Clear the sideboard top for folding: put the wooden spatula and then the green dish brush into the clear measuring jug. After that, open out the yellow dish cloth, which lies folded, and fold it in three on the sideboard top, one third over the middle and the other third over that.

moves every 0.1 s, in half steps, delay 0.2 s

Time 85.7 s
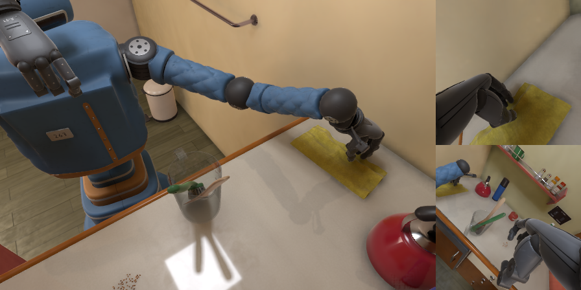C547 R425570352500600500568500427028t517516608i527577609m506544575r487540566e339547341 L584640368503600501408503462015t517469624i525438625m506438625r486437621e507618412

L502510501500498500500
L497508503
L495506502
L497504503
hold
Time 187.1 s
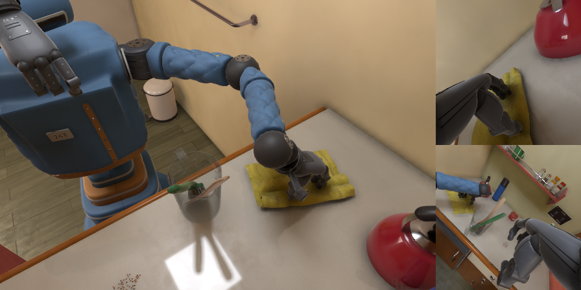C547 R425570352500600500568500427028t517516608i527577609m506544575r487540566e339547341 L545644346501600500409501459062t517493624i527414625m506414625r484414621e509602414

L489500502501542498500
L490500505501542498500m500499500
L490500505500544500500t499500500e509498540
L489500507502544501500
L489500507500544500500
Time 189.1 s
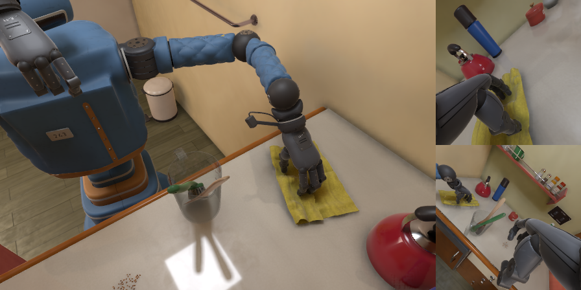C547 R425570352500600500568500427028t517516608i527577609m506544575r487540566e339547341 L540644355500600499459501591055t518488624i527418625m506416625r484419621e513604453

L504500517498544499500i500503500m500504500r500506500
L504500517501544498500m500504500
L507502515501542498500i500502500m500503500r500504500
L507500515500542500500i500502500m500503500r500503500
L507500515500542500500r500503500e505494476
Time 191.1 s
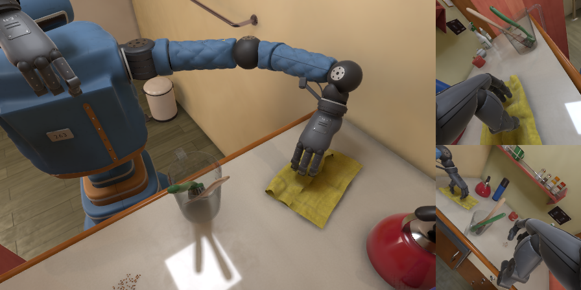C547 R425570352500600500568500427028t517516608i527577609m506544575r487540566e339547341 L547636364499600499553502585052t517487624i527419625m506419625r484420621e514602439

hold
hold
L503496499500492500500t500496500i500502500m500503500r500503500
L511496498500482500500t500490500i499508500m500508500r501508500
L522494498500470500500t500487500i499511500m500512500r501512500
L531494497501460498500t500489500i499511500m500512500r501512500
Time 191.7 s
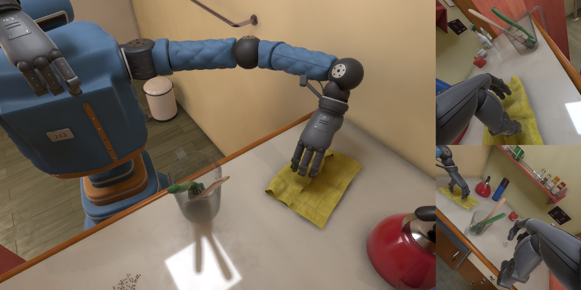C547 R425570352500600500568500427028t517516608i527577609m506544575r487540566e339547341 L548636363499600499549502587058t517490624i527415625m506415624r484416621e514602439

L536492496499454497500t500498500i500502500m500501500r500506500
L536494494498450499500t501486497i499509498m500504499r500505500
L536494494500450500500t500498500i500505500m500504500
L536494494501450498500t500498500
L536492494501450498500t500498500i500502500m500501500e501490498
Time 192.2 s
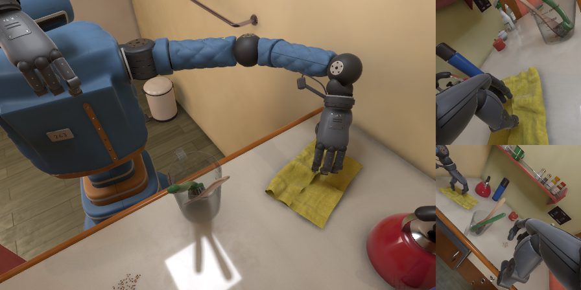C547 R425570352500600500568500427028t517516608i527577609m506544575r487540566e339547341 L557635362499600498511502599029t517474623i526430624m506427624r485429621e514602442

L536492494500452500500t501482495i499510497m500504498
L536492494498452499500t500501500i500499500m500501500
L536494494501450498500
L536492494501452498500
L534492496501456498500
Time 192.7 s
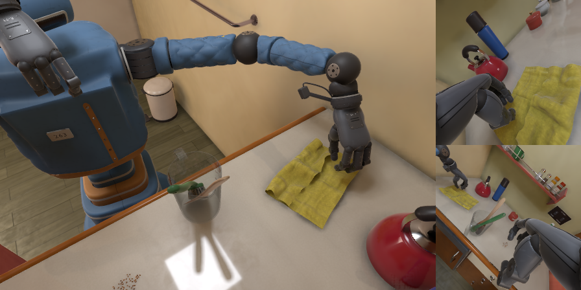C547 R425570352500600500568500427028t517516608i527577609m506544575r487540566e339547341 L568634360500600499465501594019t518468622i525434624m506432624r485430621e514600442

L525494497498466499500
L516494497498476499500
hold
hold
hold
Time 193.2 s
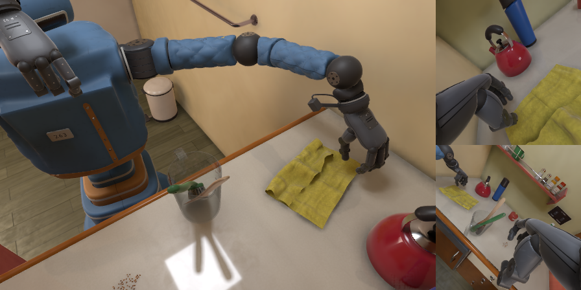C547 R425570352500600500568500427028t517516608i527577609m506544575r487540566e339547341 L576633358501600499437501578028t517475623i526431625m506431624r485430621e514599438

hold
L498504506500494500500
L501512509500488500500
L502524511500480500500
L503532514500476500500
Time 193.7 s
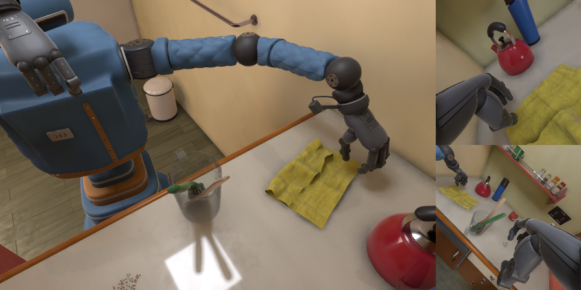C547 R425570352500600500568500427028t517516608i527577609m506544575r487540566e339547341 L576635359501600499434501575028t517475623i526431625m506431624r485430621e514600439

L501534513502480501500
L501530509502486501500
L499522504500492500500
L497518503
hold
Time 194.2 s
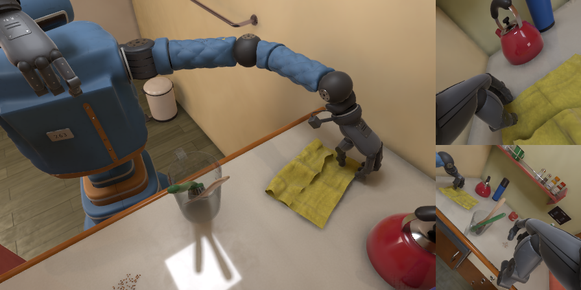C547 R425570352500600500568500427028t517516608i527577609m506544575r487540566e339547341 L578644362501600500423500564028t517475623i526431625m506431624r485430621e514602442

hold
L497504501t500501501
hold
Lt500500501i500503500m500502501r500504500
Lt500496500i500505500m500504500r501506500
Li500505500m500505500r501506500
Lt500495500i500505500m500505500r501506500
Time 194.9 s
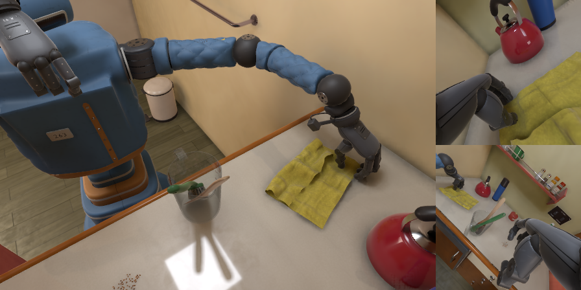C547 R425570352500600500568500427028t517516608i527577609m506544575r487540566e339547341 L577644362501600500423501564026t517474624i525432625m506432625r486433621e514602442

Li500505500m500505500r501506500
Lt500495500i500505500m500505500r501506500
Lt500495500i499505500m500505500r501506499
Lt500494500i499506500m500505500r501506499
Lt500494500i499506500m500505500r501506500
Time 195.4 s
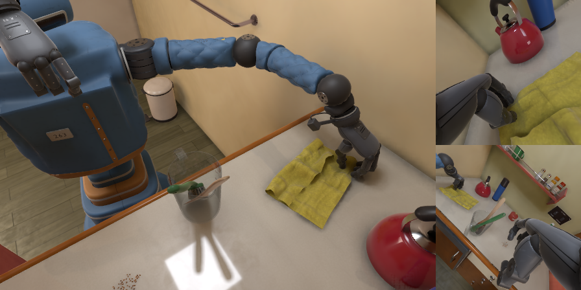C547 R425570352500600500568500427028t517516608i527577609m506544575r487540566e339547341 L577644362500600500423501564014t516470624i525440625m506440625r486442621e514602442

Lt501493500i499506500m500505500
Lt501493500i499506500m500505500r500505500
Lt501492499i499507499m500505500
Lt501492499m500505500r500503500
Lt501494499i500503499m500501500
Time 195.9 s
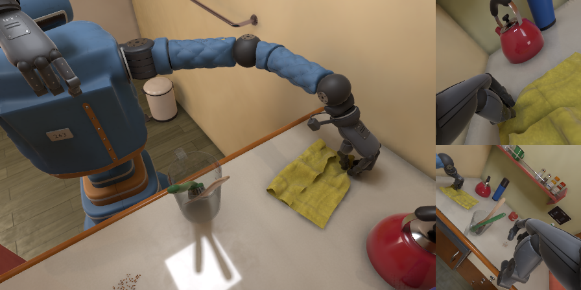C547 R425570352500600500568500427028t517516608i527577609m506544575r487540566e339547341 L577644362500600500423501564000t516464625i524448625m506448625r487450621e514602442

Lt501489497i500506498m500502499
Lt502484495i499509497m500504498
Lt502481494i499511496
Lm500505498
hold
hold
Li499511496
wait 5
L497504503
L494494504
L493480508499500497500e502490505
L491468507
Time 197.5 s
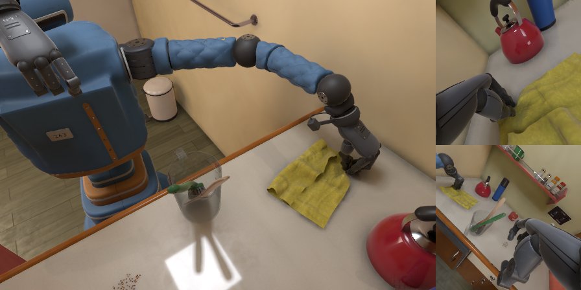C547 R425570352500600500568500427028t517516608i527577609m506544575r487540566e339547341 L577644362501600500423500564000t516463625i524449625m506450625r487452621e514602442

L489464507m500505497
L492476504
L495490502
hold
hold
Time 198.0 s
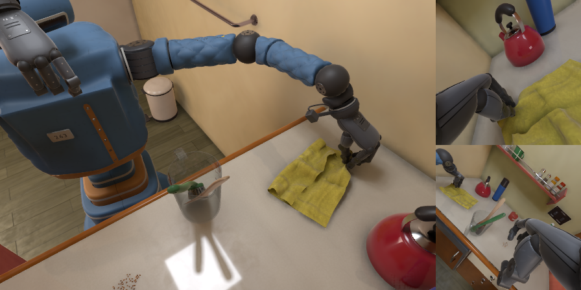C547 R425570352500600500568500427028t517516608i527577609m506544575r487540566e339548341 L576639363502600499423502563000t516463625i524449625m506450625r487452621e514600444

L488486508497500497500
L477474517494502493500
L468466529491502490500
L460466532490500488500
L455474534490500488500
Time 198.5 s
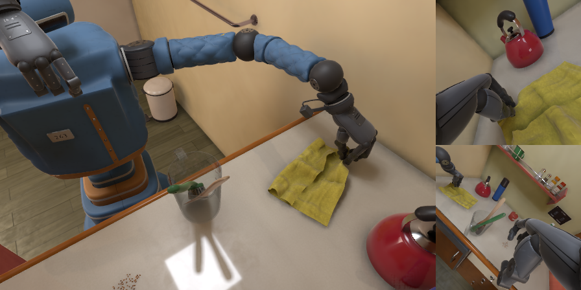C547 R425570352500600500568500427028t517516608i527577609m506544575r487540566e339548341 L572635366506600495424508564000t516463625i524449625m506450625r487452621e513601452

L452486536491500490500
L454498538493500491500
L454510538493500491500
L457520535492500493500
L460526532494500493500
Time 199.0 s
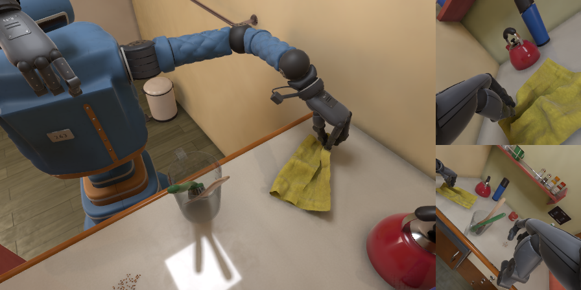C547 R425570352500600500568500427028t517516608i527577609m506544575r487540566e339548341 L561633375517598487425522562000t516463625i524449625m506450625r487452621e509606470

L467526526496502494500
L473522520497502497500
L485510511498500499500
hold
hold
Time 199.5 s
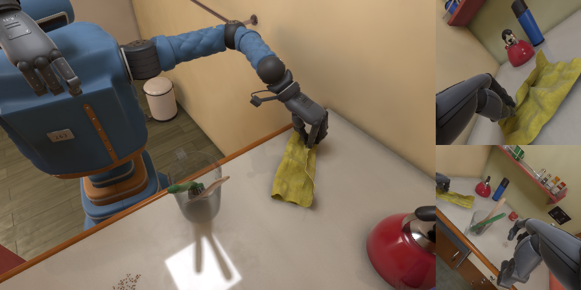C547 R425570352500600500568500427028t517516608i527577609m506544575r487540566e339548341 L554639381521596482426528562000t516463625i524449625m506450625r487452621e504608480

hold
hold
hold
hold
hold
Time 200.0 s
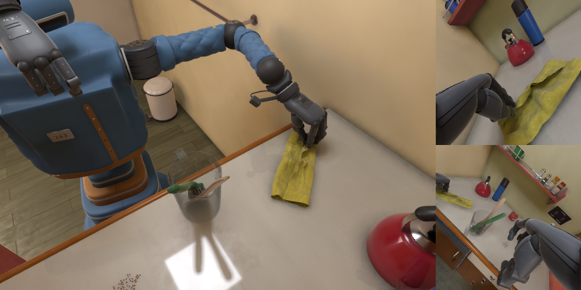C547 R425570352500600500568500427028t517516608i527577609m506544575r487540566e339548341 L554639381521596482426527562000t516463625i524449625m506450625r487452621e504608480

hold
L490498503500492500500
L481500506500484500500
L473502509501476498500
L470502510501472498500
L473502509500474500500
L480500507500480500500
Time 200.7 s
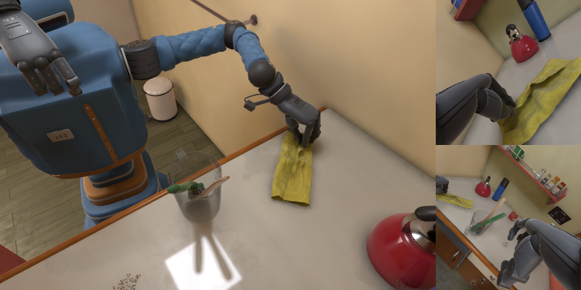C547 R425570352500600500568500427028t517516608i527577609m506544575r487540566e339548341 L549640383524596486417527549000t516463625i524449625m506450625r487452621e505608480

L487498506500488500500
hold
hold
hold
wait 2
L498496499
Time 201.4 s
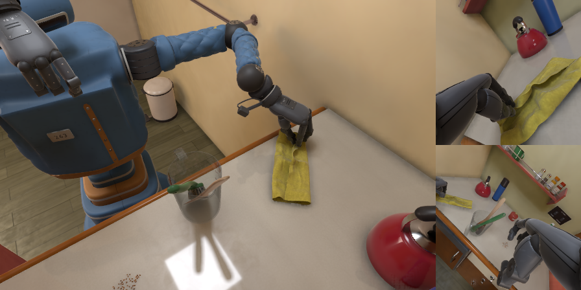C547 R425570352500600500568500427028t517516608i527577609m506544575r487540566e339548341 L547641384525596489413527540000t516463625i524449625m506450625r487452621e505608478

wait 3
Lt502485495i499508497m500503498r500498500
Lt501497498i500495501m500493500r499489501
Lt501510499i501485501m500484500r498480500
Lt501515499i502480500m500481500r498480500
Li502483499r499487499
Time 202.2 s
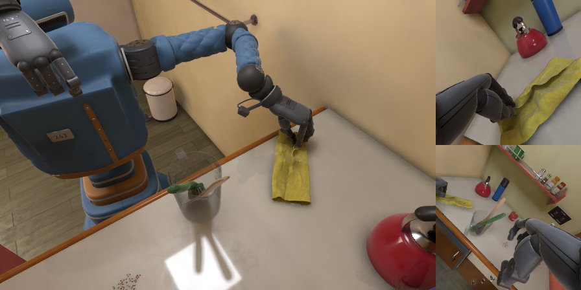C547 R425570352500600500568500427028t517516608i527577609m506544575r487540566e339548341 L547641384525596489413527540003t516463624i524445626m506443625r486442622e505608478

Li501491499
Lr500498500
hold
hold
hold
hold
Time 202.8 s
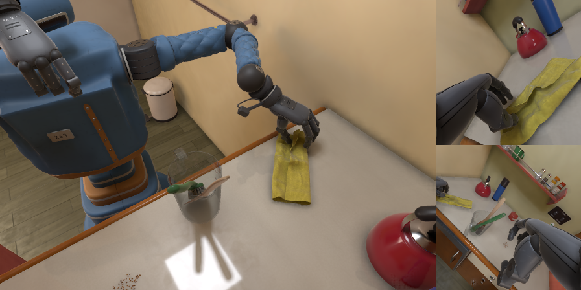C547 R425570352500600500568500427028t517516608i527577609m506544575r487540566e339548341 L547641384525596489413527540032t517478624i526429625m506429625r485429621e505608478

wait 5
L497496501501500503500
L500494500502500507500
L500494500502500511500
L498494499503500514500
L497494501503500510500
hold
hold
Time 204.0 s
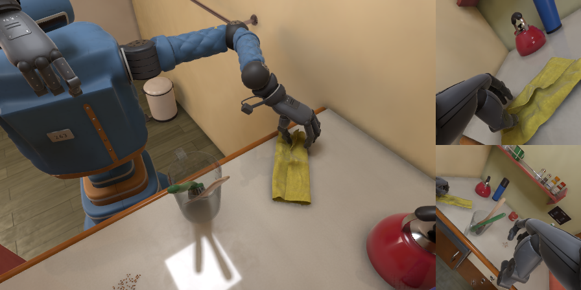C547 R425570352500600500568500427028t517516608i527577609m506544575r487540566e339548341 L547640383516598491411518541032t517478624i526429625m506429625r485429621e506607476

L497496501500500500500
hold
L493492502
L485488505
L481476506
L479464505
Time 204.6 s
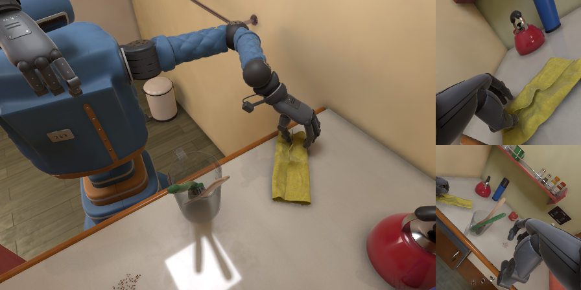C547 R425570352500600500568500427028t517516608i527577609m506544575r487540566e339548341 L546639384515598491411518541032t517478624i526429625m506429625r485429621e506607477

L485458494501498503500
L494454476502496505500
L505460453505492508500
L509472435506490513500
L512482428508488514500e527470405
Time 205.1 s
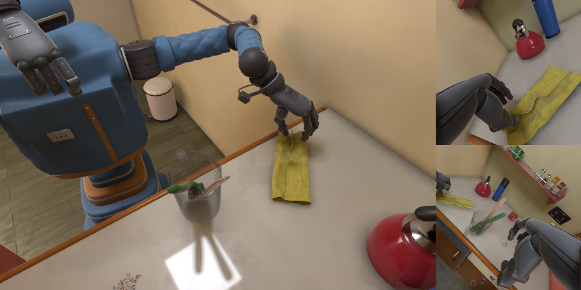C547 R425570352500600500568500427028t517516608i527577609m506544575r487540566e339548341 L544630379512599493409513538032t517478624i526429625m506429625r485429621e510605469

L511486431507488511500e519468405
L508486443505490510500e511474421
L507490460504494508500
L504492478501496503500
L498494493500498500500
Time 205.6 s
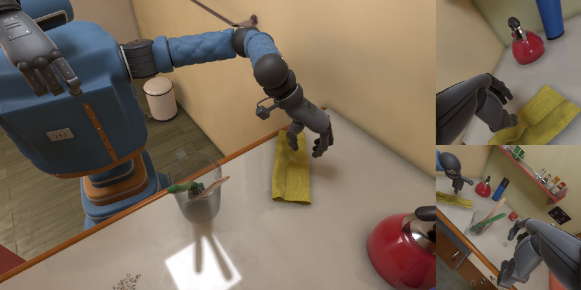C547 R425570352500600500568500427028t517516608i527577609m506544575r487540566e339547341 L547627363501600500405501530032t517478624i526429625m506429625r485429621e514598447

hold
L497496501
hold
L499500508500500500500t500494500i499507500m500506500r501506500
L499502519499498502500t500488500i499513500m500512500r501512500
L499508536500498504500t500494499i500504499m500502499r501507500
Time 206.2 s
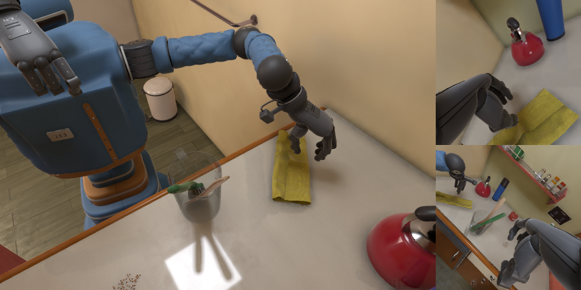C547 R425570352500600500568500427028t517516608i527577609m506544575r487540566e339547341 L547627362500600500404500529032t517478624i526429625m506429625r485429621e514598446

L500516556502496505500t502482495i499510497m500505498r501506500
L504520568502494507500t500498500i500503500m500504500
L505522572501494509500m500504501
L504526570503494510500t499503502m500503501
L502530563504496508500t501489496i499508497m500503498
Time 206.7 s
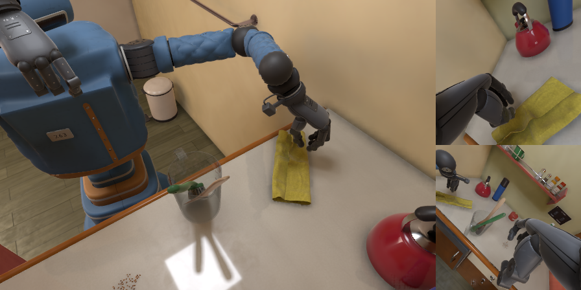C547 R425570352500600500568500427028t517516608i527577609m506544575r487540566e339547341 L548631375495600501403495526006t517463622i525441624m506439624r486440621e512601458

L501534543t500500501i500501500m500501500
L499538521501498503500t500502501
L498534506i500496501
L498524499
L497514501
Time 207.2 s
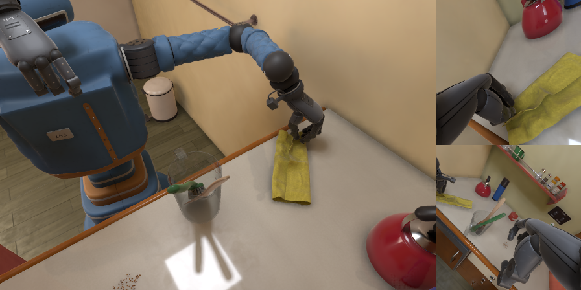C547 R425570352500600500568500427028t517516608i527577609m506544575r487540566e339547341 L549641386490599502403490523006t517464623i524443625m506441625r486441621e510604467

hold
hold
hold
L493500502500500496500t500503500i500496500m500496500r500498500
L486500503498500493500t500509500i501490500m500489500r499492500
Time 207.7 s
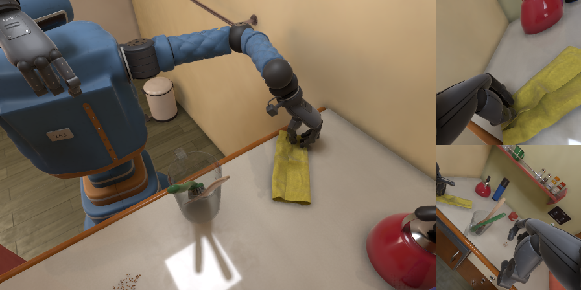C547 R425570352500600500568500427028t517516608i527577609m506544575r487540566e339547341 L549644386490600502403490523006t517465623i525442624m506442624r486441621e510604467

L485500505498500493500t500511500i501486500m500485500r499491500
L488498504500500496500t500508500i501487500m500486500r499492500
L490498503499500497500i501490500m500490500
L491500501499500497500
Lt500497500i500495501m500496501r500501500
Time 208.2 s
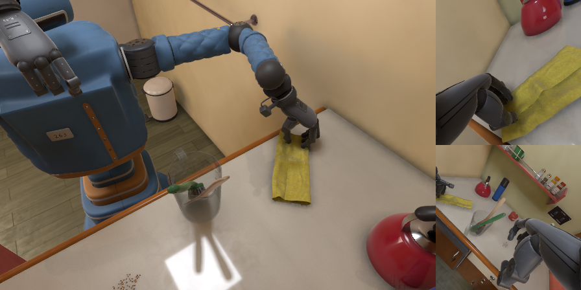C547 R425570352500600500568500427028t517516608i527577609m506544575r487540566e339547341 L547644387495600501403495523031t517475623i526428624m506427624r485431621e509605470

L497498501t501489498i500503500m500502500
L504498500501506498500t502480495i499511499m500506500
L511500498501510498500t503473490i499517497m500510498
L518498498501512498500t502480492
L521498495498516499500t500494499i500505499m500504500r500502500
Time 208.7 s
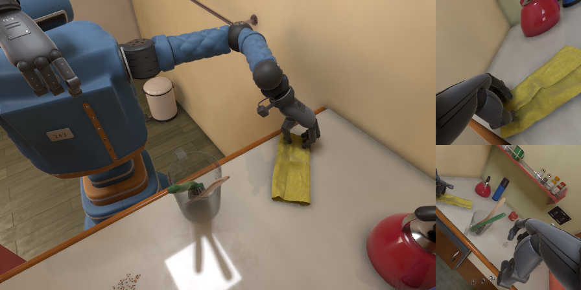C547 R425570352500600500568500427028t517516608i527577609m506544575r487540566e339547341 L547644386497600501403497525014t518461620i525432624m506428624r485431621e509605470

L522496493498516499500t499506504i500499501m500501501r500503500
L521496495500516500500t499509505i500497501r500504500
L515496493500514500500t499509504i500498501r500504500
L511496493500510500500t499507503i500497501m500499501
Lt499505502
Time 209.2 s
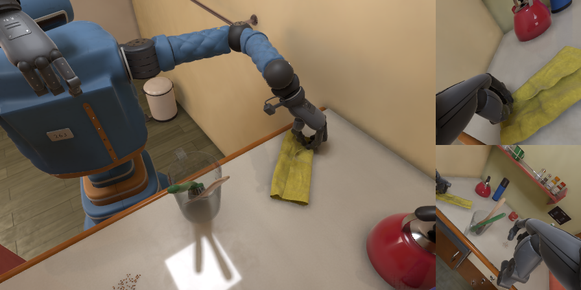C547 R425570352500600500568500427028t517516608i527577609m506544575r487540566e339547341 L553644385497600501408497539003t518455620i525438623m506434623r486435621e509605469

Lt499504502i500497501r500501500
L497498501r500501500
Lt500503501
Lr500501500
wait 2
L497484503t500501500
L495470502
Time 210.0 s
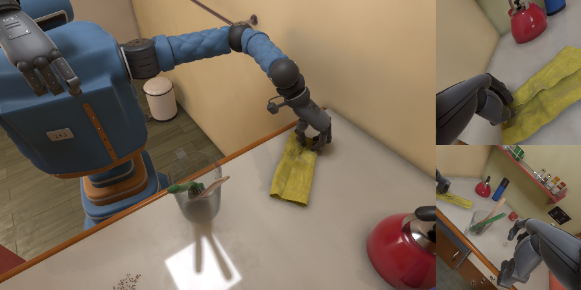C547 R425570352500600500568500427028t517516608i527577609m506544575r487540566e339547341 L555644384498600501409498542012t517463623i525436624m506434624r486438621e509605469

L495456490t500501500
L498448476t500509500m500501500r500496500
L509450454499498497500t500512500i500496500m500497500r499492500
L516456435500496496500
Re503502499 L519458428498496495500e515474420
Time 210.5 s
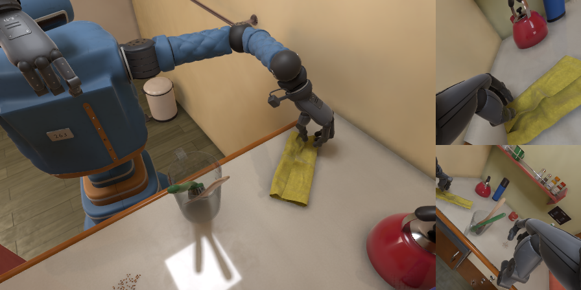C547 R425570352500600500568500427028t517516608i527577609m506544575r487540566e339547341 L555635380498600501409498541018t517468623i525434624m506434624r486436621e511603463

L517460432498496495500
L513466447
L507478464499498497500
L503488482
hold
